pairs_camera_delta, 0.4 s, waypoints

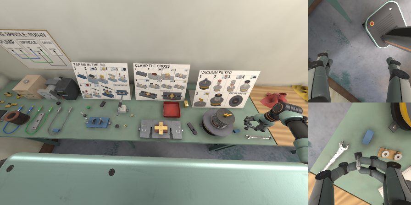R 654 164 705, 1 53 85, -67 -63 40, 0, tips 0 -11 129, 12 7 131, -12 5 130. L -328 420 654, 0 54 84, 75 56 -36, 126, tips 0 75 145, 12 -74 147, -12 -74 147. Base. Camera 1609, 0 -54 -84

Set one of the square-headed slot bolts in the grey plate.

R: position x=-60 y=-57 z=-50 rotation rx=+0.1 ry=+5.6 rz=+9.3 grip=-1 thumb thumb_x=+0 thumb_y=+3 thumb_z=-1 index index_x=+0 index_y=-4 index_z=-2 middle middle_x=+0 middle_y=-1 middle_z=+0 | L: position x=+0 y=+0 z=+0 rotation rx=+0.0 ry=+0.1 rz=+0.0 | base forward=+0 left=+0 turn_left=+0.0
